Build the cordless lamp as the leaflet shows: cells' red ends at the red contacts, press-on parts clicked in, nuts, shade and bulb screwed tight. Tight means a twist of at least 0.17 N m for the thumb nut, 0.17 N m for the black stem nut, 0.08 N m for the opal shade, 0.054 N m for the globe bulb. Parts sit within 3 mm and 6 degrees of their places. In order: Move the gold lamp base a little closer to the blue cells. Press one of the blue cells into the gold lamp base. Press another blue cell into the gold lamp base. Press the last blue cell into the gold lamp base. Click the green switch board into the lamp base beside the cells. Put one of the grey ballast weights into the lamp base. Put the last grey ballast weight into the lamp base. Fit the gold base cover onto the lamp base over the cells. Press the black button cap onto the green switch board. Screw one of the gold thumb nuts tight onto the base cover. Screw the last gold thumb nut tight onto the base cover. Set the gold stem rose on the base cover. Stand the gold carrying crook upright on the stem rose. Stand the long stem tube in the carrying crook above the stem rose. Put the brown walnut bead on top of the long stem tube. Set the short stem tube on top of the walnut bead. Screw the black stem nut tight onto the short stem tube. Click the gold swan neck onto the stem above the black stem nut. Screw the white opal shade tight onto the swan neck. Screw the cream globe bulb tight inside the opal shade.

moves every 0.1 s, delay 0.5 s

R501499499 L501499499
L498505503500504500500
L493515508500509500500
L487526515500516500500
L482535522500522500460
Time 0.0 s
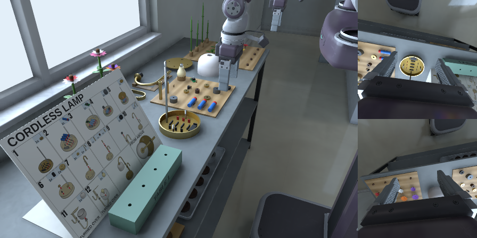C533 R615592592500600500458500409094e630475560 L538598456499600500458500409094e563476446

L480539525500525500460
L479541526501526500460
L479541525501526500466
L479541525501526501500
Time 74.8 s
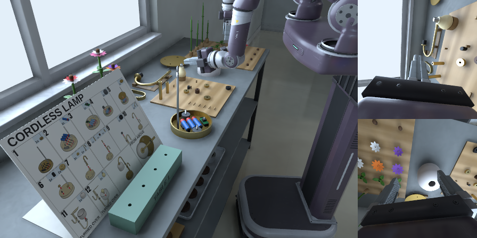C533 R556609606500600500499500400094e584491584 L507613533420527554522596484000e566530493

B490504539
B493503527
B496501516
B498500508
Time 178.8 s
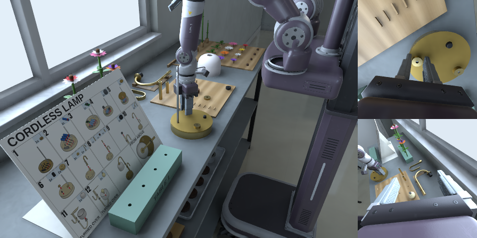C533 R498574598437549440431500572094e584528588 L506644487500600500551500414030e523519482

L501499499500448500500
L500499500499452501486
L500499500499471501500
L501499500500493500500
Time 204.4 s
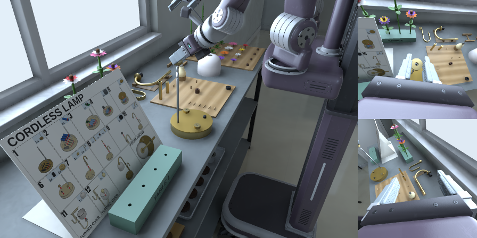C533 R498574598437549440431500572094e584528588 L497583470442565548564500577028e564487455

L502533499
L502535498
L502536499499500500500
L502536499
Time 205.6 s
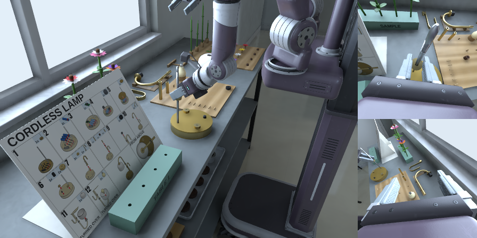C533 R498574598437549440431500572094e584528588 L496621470441565549564500577027e536515444

L502518499
L502510499
L502504499
L502501499
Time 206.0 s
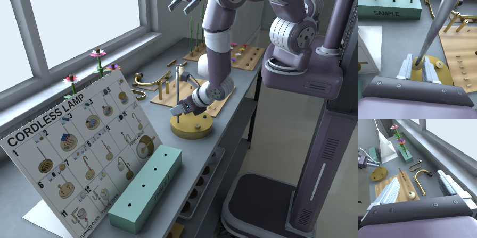C533 R498574598437549440431500572094e584528588 L496636470441564549564501577027e529530440

hold
hold
L502499499500500500509
hold
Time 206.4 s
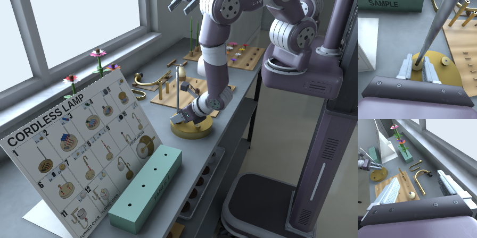C533 R498574598437549440431500572094e584528588 L496642470441565549564501577027e527536440

hold
hold
hold
hold
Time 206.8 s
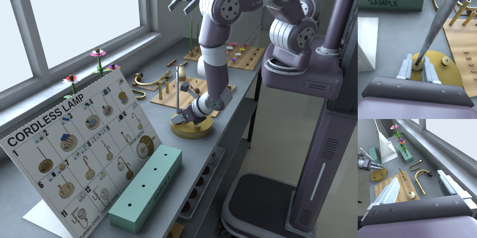C533 R498574598437549440431500572094e584528588 L496642470441565548564501577029e527536440

hold
L507489495
L513477490
L518466487
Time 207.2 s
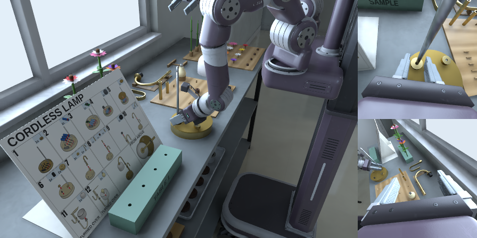C533 R498574598437549440431500572094e584528588 L497642470441565548564501577036e527536440

L521457488499502501481
L519450494497505502500
L515447502495507503500
L511447507494508504500
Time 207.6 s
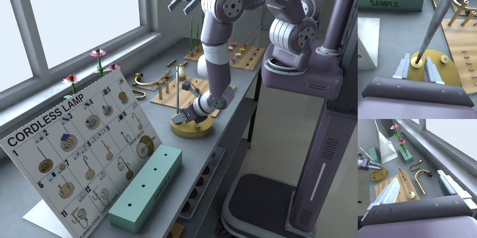C533 R498574598437549440431500572094e584528588 L499637468441565548564501577036e530531438

L509447510494509504500
L508447512493511504500
L506448515491513505500
L500454523487519509500
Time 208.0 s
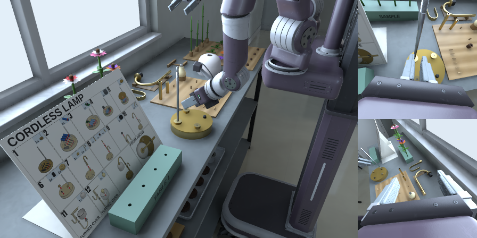C533 R498574598437549440431500572094e584528588 L506620465442565548567505574017e540516436

L492463531481526512500
L482476538476532515500
L476488543474537517500
L473495544473538518500
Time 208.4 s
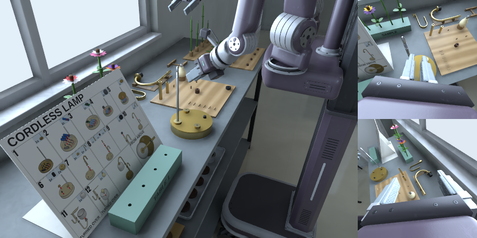C533 R498574598437549440431500572094e584528588 L510594470445568549577519560017e564490452

L471498544473538518500e479502515
L471499544473538518500e475503518
L472499544473538518500
L473499542474535517500
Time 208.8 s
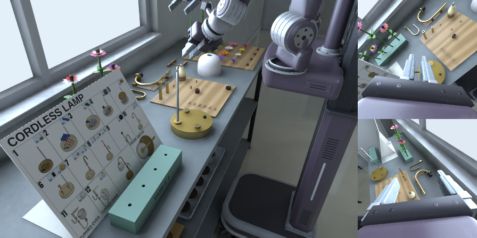C533 R498574598437549440431500572094e584528588 L505583484451573548587546518017e573485461

L474499538476532516500
L475501536478531515500
L475505534480529515500
L474513532481527514500
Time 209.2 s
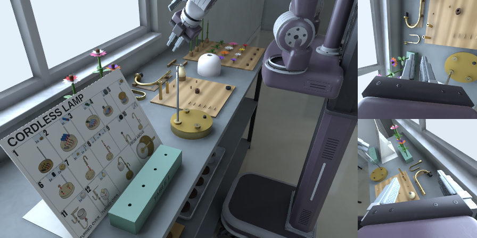C533 R498574598437549440431500573094e584528588 L490584506458581540557558442017e562487470

L474522530483524512500
L476533525486519510500
L479541519489515508500
L481545513493511506500
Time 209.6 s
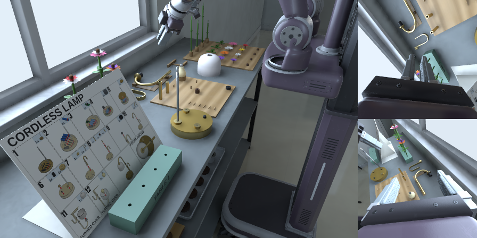C533 R498574598437549440431500573094e584528588 L479585522456584531511539409017e551490481

L483546509495508505500
L485545507495506504500
L487542507496506504500
L486541507496506504500
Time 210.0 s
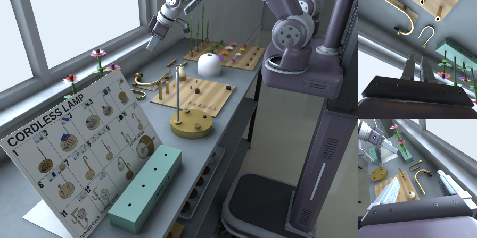C533 R498574598437549440431500573094e584528588 L470597532453584526481519404017e542498489

L485542507496506504500e487545509
L485541508496506503500
L486539507497505503500
L489528505
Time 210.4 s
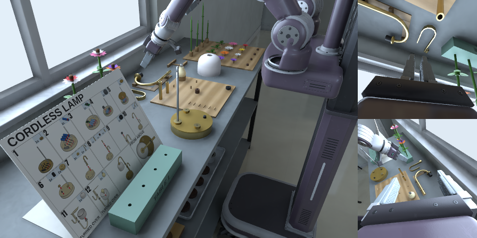C533 R498574598437549440431500573094e584528588 L462617536451584524469509405017e532516496

L493517503
L497508502
hold
hold
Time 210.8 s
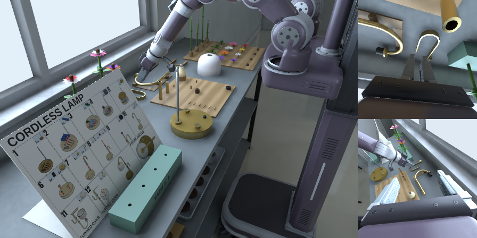C533 R498574598437549440431500573094e584528588 L455635539450583523460501408017e526534500

hold
L498504501499501500500
L494509503
L493512503
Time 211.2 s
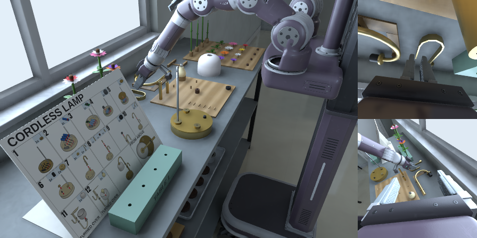C533 R498574598437549440431500572094e584528588 L453643541449583523459500409017e524545502

L494512503
L496511502
L497508501
hold
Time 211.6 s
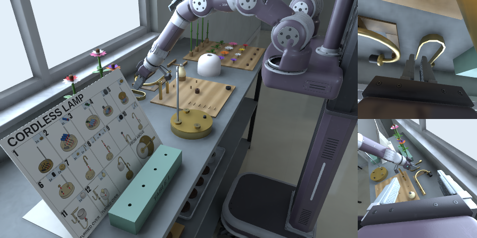C533 R498574598437549440431500572094e584528588 L451645542449583523458500409017e522547503

L500500499
hold
L501499499500501500483
hold
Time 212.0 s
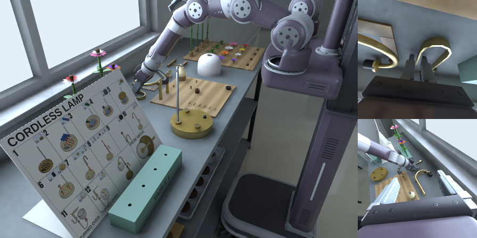C533 R498574598437549440431500572094e584528588 L449650543449583523459500409017e520552504

L502499499
hold
hold
hold
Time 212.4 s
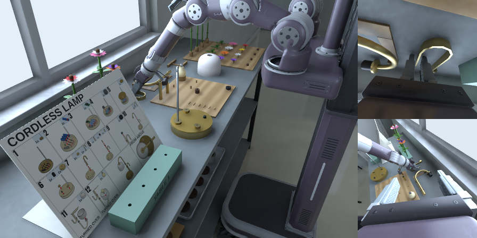C533 R498574598437549440431500572094e584528588 L448650543449583523458500409012e519552504

hold
hold
hold
L502498498
